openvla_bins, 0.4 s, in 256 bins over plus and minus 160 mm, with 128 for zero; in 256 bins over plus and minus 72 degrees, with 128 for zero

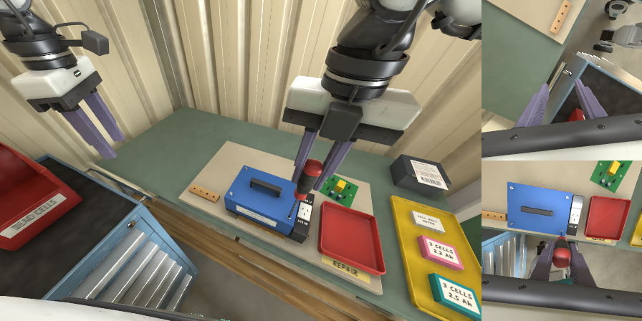R 125 34 301, 0 70 71, 91 30 -29, 29. L -301 -38 378, 1 70 71, 21 70 -69, 54. Base. Head 8 45. Camera 497, 0 -71 -71

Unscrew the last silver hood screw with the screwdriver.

128 128 128 127 64 64 0 128 128 128 128 128 128 107 128 128 128 128 128
